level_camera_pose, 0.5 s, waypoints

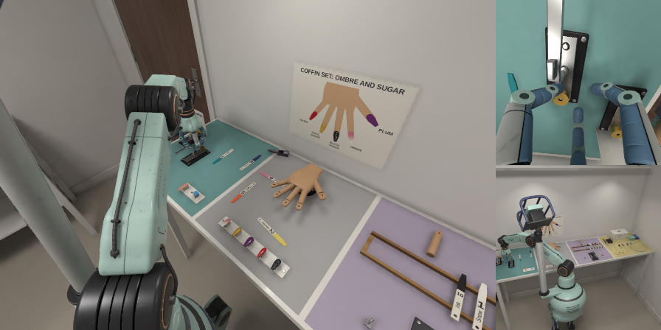R -260 566 788, 1 100 -1, -42 1 91, 46, tips 0 -33 147, 26 15 147, -26 15 147. Base. Camera 1449, -4 66 75, 100 6 0
R435641447501600499458501591046t500500500i500500500m500500500 B500500500

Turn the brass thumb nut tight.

R443641448501600499458501591044t500503499m501500500
